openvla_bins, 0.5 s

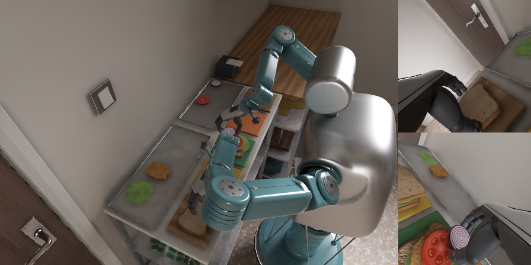R 127 -7 1090, 4 70 71, -96 -17 21, 52, tips 15 13 124, 21 80 125, 4 80 125. L 5 235 876, -6 79 61, 57 -48 67, 69, tips 15 -6 124, 21 -89 126, 4 -90 125. Base. Camera 864, -4 -70 -71

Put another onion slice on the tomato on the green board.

140 151 127 128 129 127 99 128 128 128 128 128 128 128 128 128 128 128 128 128 128 128 186 128 128 128 128 128 128 128 128 128 128 128 128
